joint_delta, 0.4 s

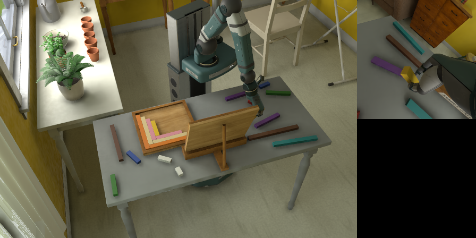R joints -1 23 138 -5 20, 444 30 849, -21 20 -96, 93 -26 -26, 9, tips 15 30 124, 16 64 125, 6 44 63. Torso joints 620. Base. Camera 1311 -1060 2216, -58 39 -72, 60 80 -5

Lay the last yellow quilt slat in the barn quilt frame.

R704459518651718491t501512497i502487496m500500500 B500500500
